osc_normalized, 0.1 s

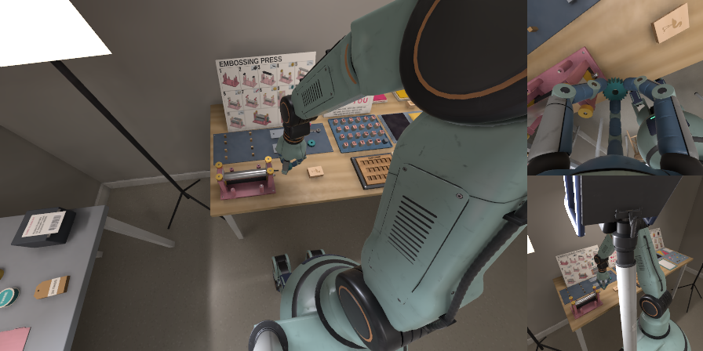R 371 67 130, -1 -1 -100, -85 -53 1, 28, tips 0 -21 146, 19 11 146, -19 11 146. Base. Camera 37 201 694, 47 -7 -88, -14 -99 0

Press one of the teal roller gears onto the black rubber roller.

[0.001, 0.004, -0.018, 0.112, -0.001, 0.126, 0.82, 0.000, 0.000, 0.000, 0.000, 0.000, 0.000, 0.000, 0.000, 0.000, 0.000, 0.000, 0.000]
